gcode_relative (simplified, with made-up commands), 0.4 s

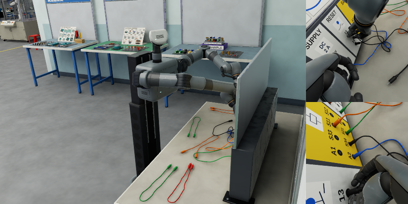R 695 114 125, 91 30 -28, 2 -71 -70, 17, tips 16 30 123, 25 64 126, 6 62 125, -13 41 62. L 508 311 151, -2 1 -100, -82 57 2, 14, tips 17 -25 107, 26 -67 108, 6 -44 75, -13 -40 66. Base. Camera 1298 -1411 921, -63 68 -39, 75 66 -6

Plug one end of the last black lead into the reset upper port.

T1 G91 G1 X-37.1 Y-6.8 Z3.1 A0.0 B0.0 C0.0 S36.7
T1 M100 (thumb) 0.4 0.6 -0.3
T1 M100 (index) 0.1 0.7 -1.1
T1 M100 (middle) 0.0 -1.1 -2.2
T1 M100 (ring) 0.5 -0.9 7.2
T2 G91 G1 X5.5 Y-41.0 Z-86.6 A0.0 B-0.2 C18.9 S14.3
